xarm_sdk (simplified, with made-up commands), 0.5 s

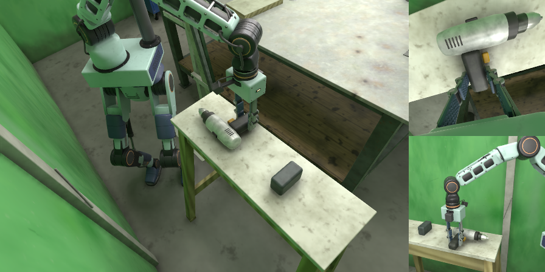R 295 528 919, 0 -1 -100, -74 -68 1, 41. Camera 837 547 1541, -60 -18 -78, -11 98 -14
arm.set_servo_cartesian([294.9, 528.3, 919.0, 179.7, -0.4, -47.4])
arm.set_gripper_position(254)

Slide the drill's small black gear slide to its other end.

arm.set_servo_cartesian([291.8, 529.4, 920.1, 179.7, -0.3, -43.9])
arm.set_gripper_position(187)
